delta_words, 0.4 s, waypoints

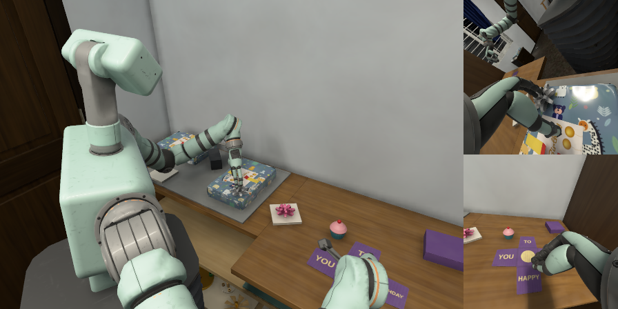R 237 590 476, -23 83 51, 92 0 40, 0, tips 10 34 104, 18 39 104, 3 41 105. L -18 659 950, 1 100 -3, -21 3 98, 71, tips 13 2 104, 18 -81 105, 4 -81 104. Base. Camera 750, -3 50 86, 100 5 0

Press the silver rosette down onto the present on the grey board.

R right 1 away 1 tipaway 0 open 13t501485502i502520504m500515502 L up 6 away 1 tipaway 1 tipleft 1 close 1t500500500i500501500m499501503 B500500500
